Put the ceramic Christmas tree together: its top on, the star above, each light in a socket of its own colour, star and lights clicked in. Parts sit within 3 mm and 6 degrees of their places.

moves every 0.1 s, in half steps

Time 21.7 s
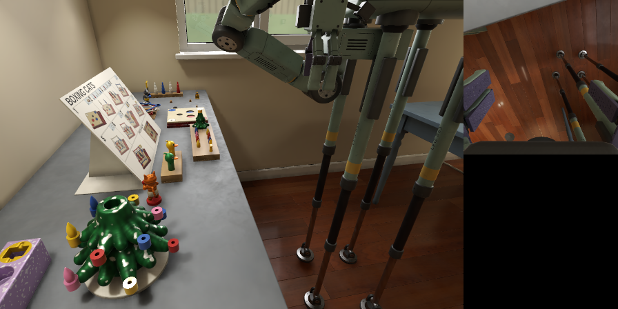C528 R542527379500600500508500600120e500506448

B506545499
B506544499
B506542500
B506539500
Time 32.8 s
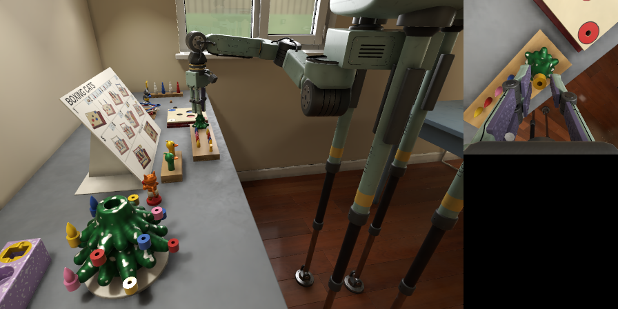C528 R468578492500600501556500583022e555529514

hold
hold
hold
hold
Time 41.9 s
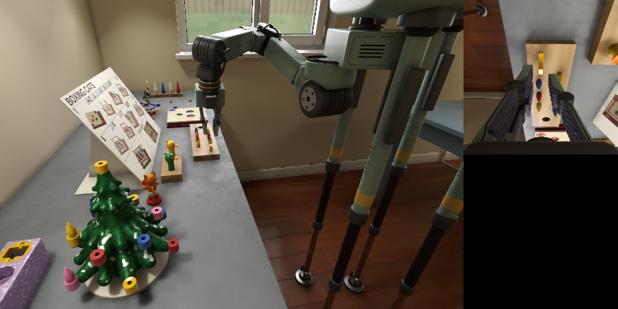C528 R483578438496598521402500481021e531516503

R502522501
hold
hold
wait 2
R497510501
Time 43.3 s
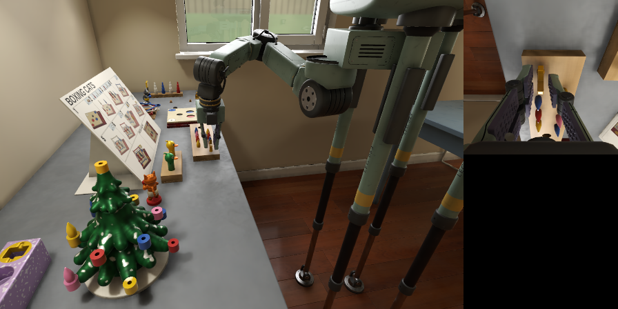C528 R483590438496598521402500481021e529521504

hold
hold
hold
R500500500500500500479
hold
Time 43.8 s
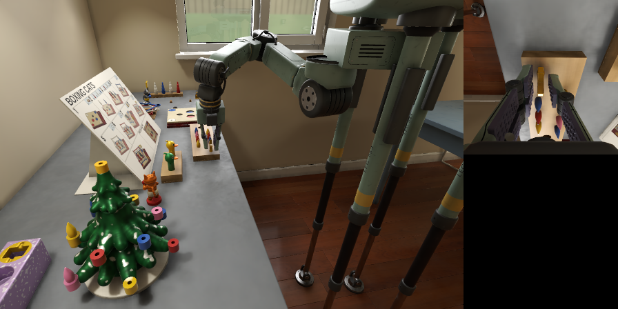C528 R483591438496598521402500481020e529521504

hold
hold
hold
hold
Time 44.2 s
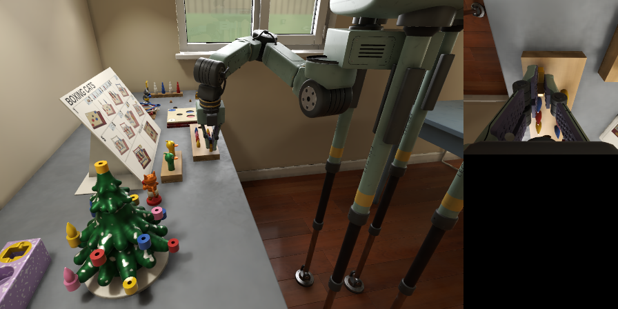C528 R483591438496598521402500481008e529521504

hold
hold
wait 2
R500478500
R499452497
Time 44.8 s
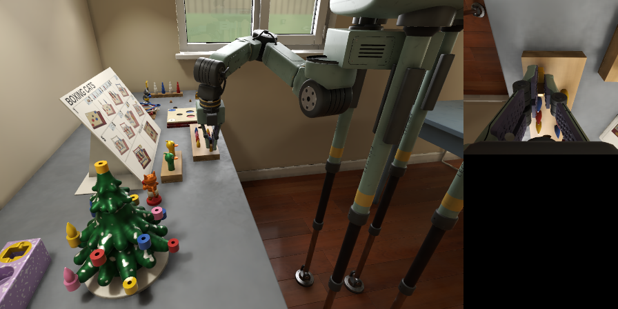C528 R483590438496598521402500481008e529520504

R495424488500492500500
R491408475500480500500
R482398454500460500500e475472475
R478404440500442500500
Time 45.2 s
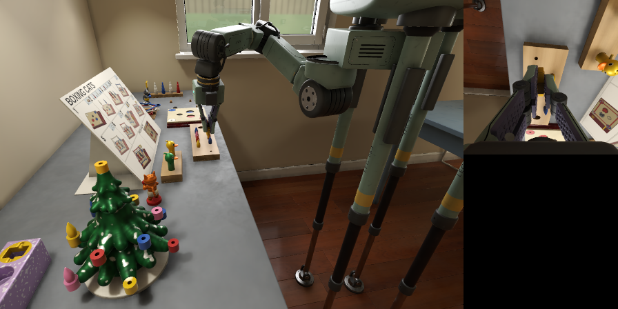C528 R481572433493598519405500467008e528514501

R475418434500430500500
R475434436500426500500
R475442436500426500500
R475446436500428500500
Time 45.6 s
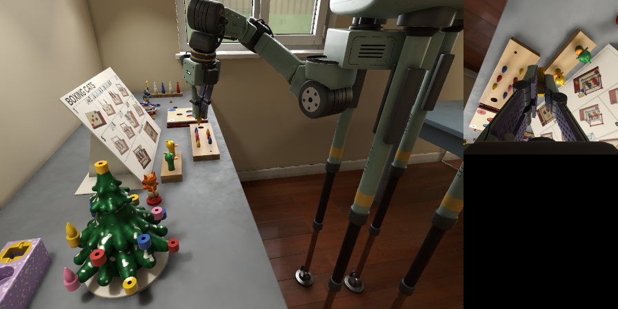C528 R476556420484598514434500425008e519512494

R476448435500428500500e449508463
R477452433500428500500e448512462
R475452429500426500500
R474454431499428502500
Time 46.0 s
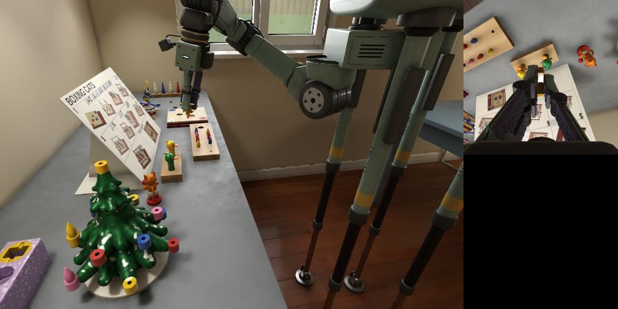C528 R472547407480598505474500403008e508513485

R475456429499428502500
R474458427499426502500
R476460428500428500500
R476462428500428500500
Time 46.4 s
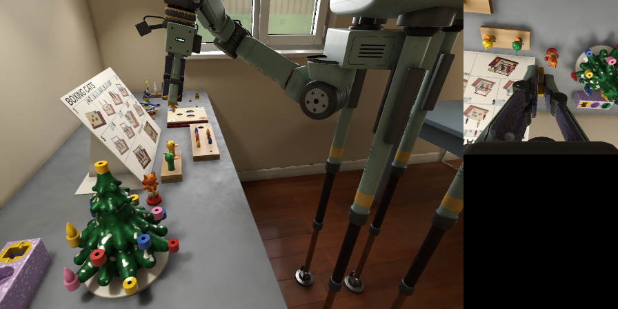C528 R466538392480598495526500403008e498514474

R475464425499426502500
R474466422499426502500e471488436
R476470423499428502500e475484434
R477472421499428502500
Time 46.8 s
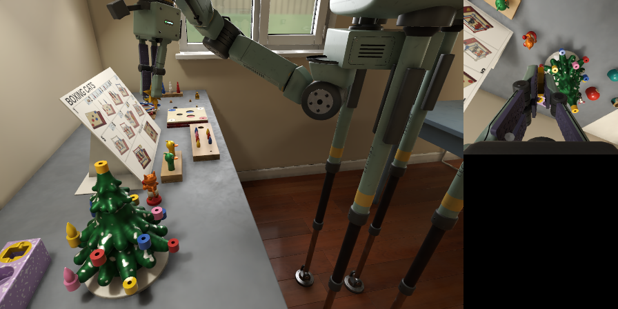C528 R461530376486598486571500430008e491512460

R474476418499428502500
R472482410500428500500
R472490401499436502500
R471500391499446502500
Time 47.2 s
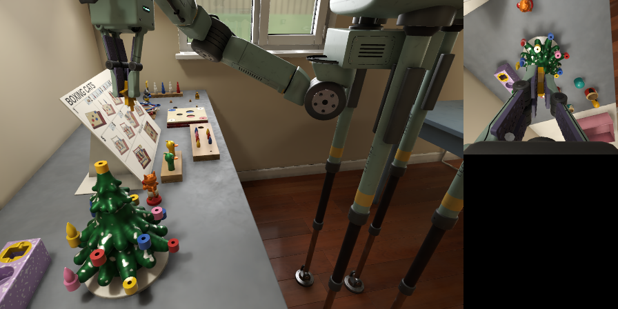C528 R455525356497598480598499480008e485512440

R474514402499468502500
R481526417499484502500
R489530446
R494526465
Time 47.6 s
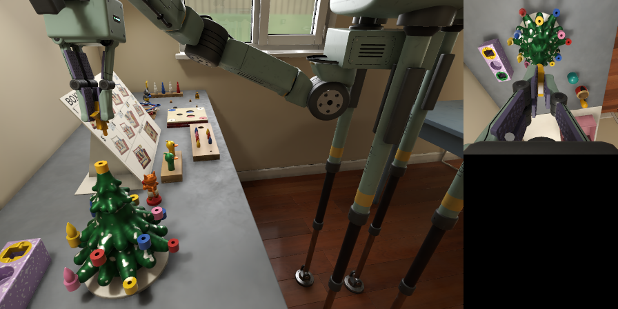C528 R451529339500598480600499495008e484514423

R495516484
R498506495
hold
hold
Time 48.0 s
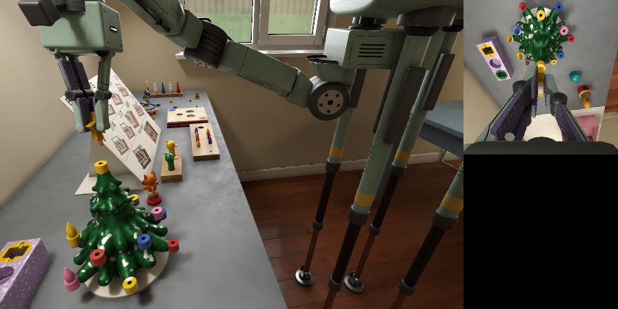C528 R450532336499598479600500495008e484514422

R500502496
R499504490
R499506486
R499508486
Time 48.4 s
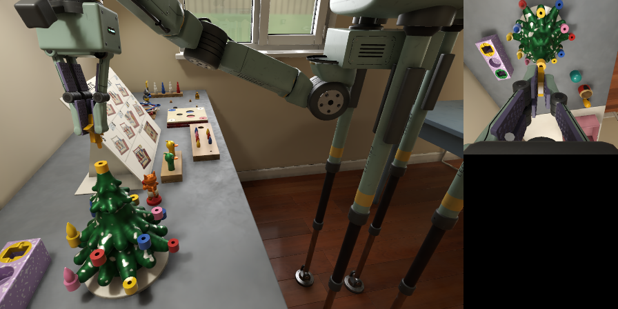C528 R450533334499598479600500495008e484515420

R500510488
R499512493
R500516496
R501518498
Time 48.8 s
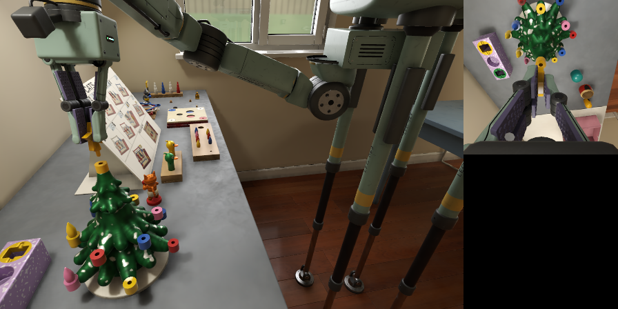C528 R450535333499598479600500495008e483516419

R500516500
R499514502
R500512500
R500512500
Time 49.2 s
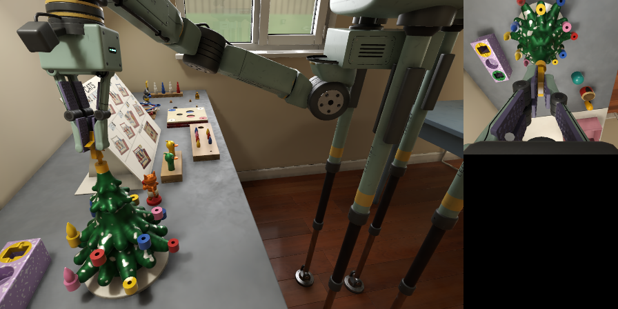C528 R450538333499598479600500495008e483517420

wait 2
R500500500
hold
R500502500
R500506500
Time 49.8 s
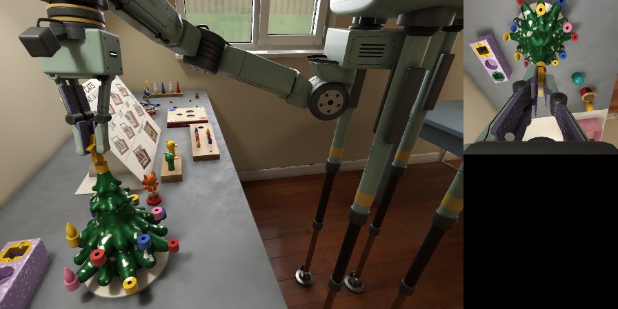C528 R450539333499598479600500495008e482518421

R500512500
R500516500
R500518500
R500518500
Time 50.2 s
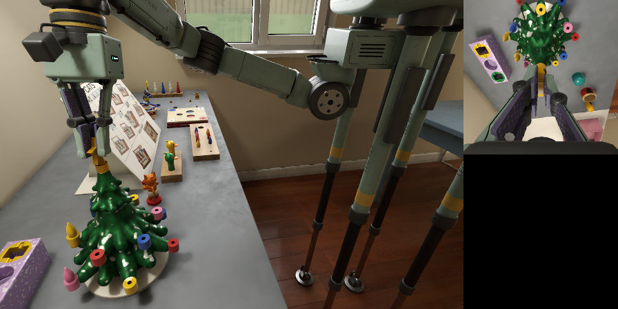C528 R450541333499598479600500495008e482519421

R500516500
R498510499
R498504499
R500502500
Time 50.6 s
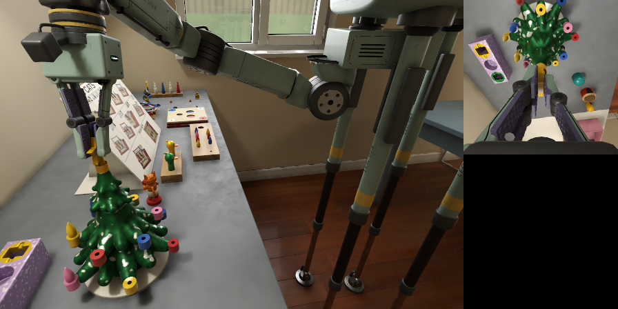C528 R450541333499598479600500495008e482519421

hold
hold
R500502500500500500513
hold
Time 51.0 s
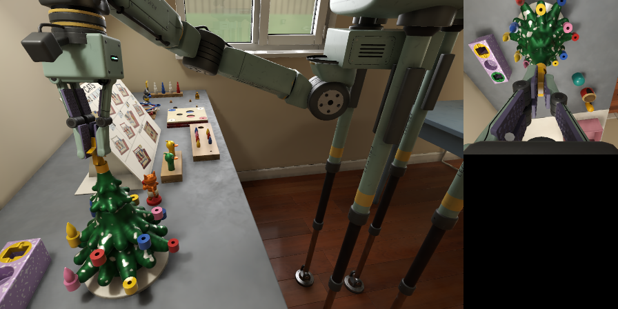C528 R450541333499598479600500495009e482519421

hold
hold
hold
hold
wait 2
